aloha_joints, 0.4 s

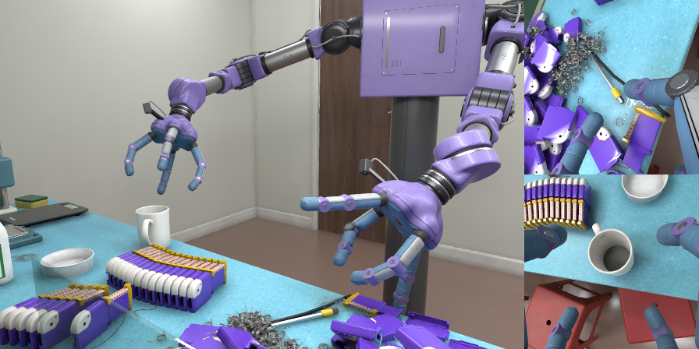R joints -12 74 95 -119 49 -41, 604 -598 915, 61 6 -79, -66 -52 -55, 137, tips 0 -78 179, 79 0 179, 0 79 179, -79 0 179. L joints 43 -14 40 49 -62 50, 806 -86 828, 42 -64 -65, -80 -60 7, 41, tips 0 33 178, 144 0 160, 0 -28 177, -142 0 161. Camera 1426 -2 1100, -92 -36 -18, -36 93 -1
[0.756, -0.251, 0.691, 0.857, -1.090, 0.871, 0.21, 0.000, 0.033, 0.178, 0.144, 0.000, 0.160, 0.000, -0.028, 0.177, -0.142, 0.000, 0.161, -0.204, 1.284, 1.659, -2.085, 0.853, -0.713, 0.70, 0.000, -0.078, 0.179, 0.079, 0.000, 0.179, 0.000, 0.079, 0.179, -0.079, 0.000, 0.179]

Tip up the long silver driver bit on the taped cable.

[0.719, -0.247, 0.645, 0.897, -0.913, 0.667, 0.23, 0.000, 0.032, 0.178, 0.146, 0.000, 0.157, 0.000, -0.033, 0.178, -0.145, 0.000, 0.159, -0.204, 1.208, 1.642, -2.120, 0.770, -1.004, 0.71, 0.000, -0.078, 0.179, 0.079, 0.000, 0.179, 0.000, 0.079, 0.179, -0.079, 0.000, 0.179]
